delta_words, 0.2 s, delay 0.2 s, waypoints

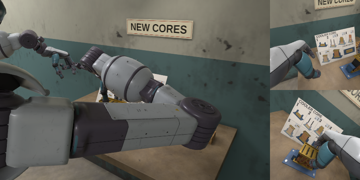R -111 420 905, 0 100 1, 57 0 82, 51, tips 22 21 153, 29 93 155, 6 93 154. L -376 348 1108, 35 91 -24, -58 1 -82, 37, tips 21 -18 153, 22 -98 155, 9 -54 92. Base. Camera 612, 0 38 93, 100 1 0

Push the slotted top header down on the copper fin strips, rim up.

R down 11 tipaway 0 close 14t501514498i500491499m500495499 L right 0 open 1t500500500i500500500m500500500 B500500500
